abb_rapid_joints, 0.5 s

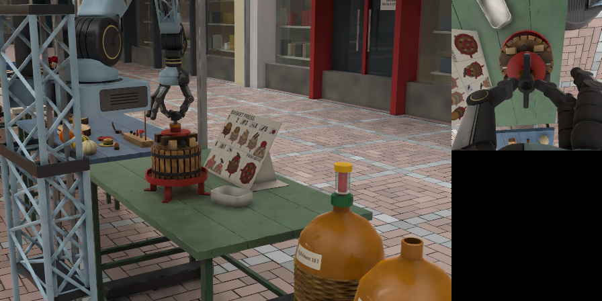R joints -33 42 8 106 -10 33 -119, 562 407 322, 0 -1 -100, -97 24 0, 29, tips 0 -28 176, 30 94 177, 0 24 178, -30 95 176. Torso joints 702. Camera -624 -1579 707, 57 79 -23, 81 -58 -1
MoveAbsJ [-32.9,42.1,8.1,105.8,-10.2,33.2,-118.9], vmax, fine, tool0;
g_MoveTo 28.5;
Set_thumb [0.0,-27.9,176.1];
Set_index [30.3,93.8,176.5];
Set_middle [0.0,23.9,177.7];
Set_ring [-30.3,94.6,176.2];
Set_torso [701.8];

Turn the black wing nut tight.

MoveAbsJ [-32.9,42.3,8.0,105.7,-10.2,33.1,-118.9], vmax, fine, tool0;
g_MoveTo 152.3;
Set_thumb [0.0,-90.7,176.9];
Set_index [30.3,90.4,177.6];
Set_middle [0.0,86.8,179.2];
Set_ring [-30.3,90.6,178.1];
